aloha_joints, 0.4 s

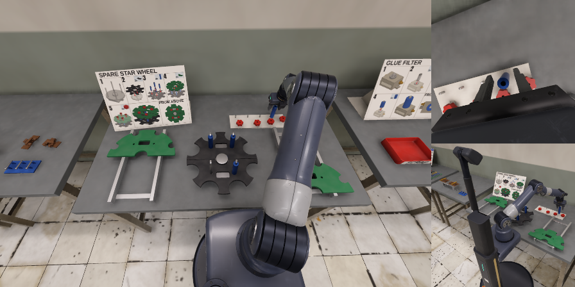R joints 20 66 49 9 47 -24, 711 -213 72, 34 0 -94, -2 -100 0, 46. Torso joints 539. Base. Head -3 54. Camera 14 149 735, 58 -3 -81, -5 -100 0
[0.354, 1.146, 0.859, 0.157, 0.815, -0.423, 0.42, 0.539, 0.000, 0.000, 0.000, -0.052, 0.951]

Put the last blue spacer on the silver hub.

[0.354, 1.164, 0.862, 0.162, 0.793, -0.428, 0.42, 0.539, 0.000, 0.000, 0.000, -0.052, 0.951]
